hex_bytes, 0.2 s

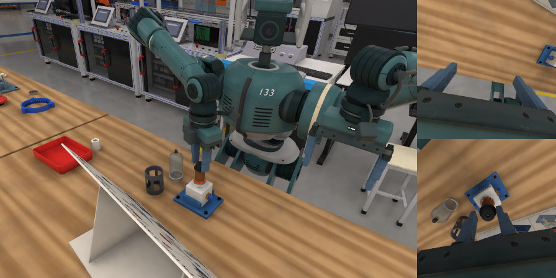R 3 423 572, 0 100 0, 58 0 -82, 37. L 278 316 423, 0 100 0, -83 0 56, 110. Base. Camera 560, 3 52 85, 100 -6 0

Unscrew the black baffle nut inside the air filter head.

8087FE7FF8027FDB8CFF7800800800800800800000800800800
